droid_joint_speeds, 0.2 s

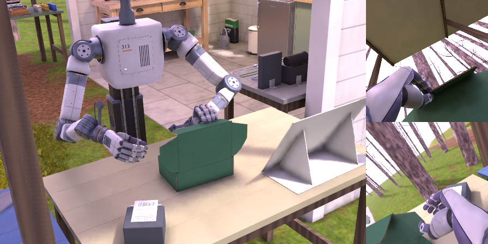R joints 20 23 -3 98 61 -47 46, 648 -188 205, 31 90 -31, 95 -32 0, 28, tips 15 26 124, 21 68 125, 4 69 125, -13 69 121, -28 71 109. L joints 41 32 -75 95 -86 -66 121, 627 70 223, 99 -16 -5, -4 2 -100, 0, tips 15 -40 125, 21 -54 125, 5 -54 127, -13 -54 123, -28 -52 109. Torso joints 716. Base. Camera 1935 -630 880, -83 39 -40, 44 90 -5

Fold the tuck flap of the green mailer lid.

[0.00, 0.00, 0.00, 0.00, 0.00, 0.00, 0.00, 0.71, 0.000, 0.000, 0.000, 0.000, 0.000, 0.000, 0.000, 0.000, 0.000, 0.000, 0.000, 0.000, 0.000, 0.000, 0.000, 0.01, 0.01, 0.01, 0.02, -0.03, -0.02, -0.02, 1.00, 0.004, -0.006, -0.005, 0.000, 0.000, 0.000, 0.000, 0.000, 0.000, -0.003, -0.007, 0.000, 0.000, 0.000, 0.000, 0.000, 0.000, 0.000, 0.00]
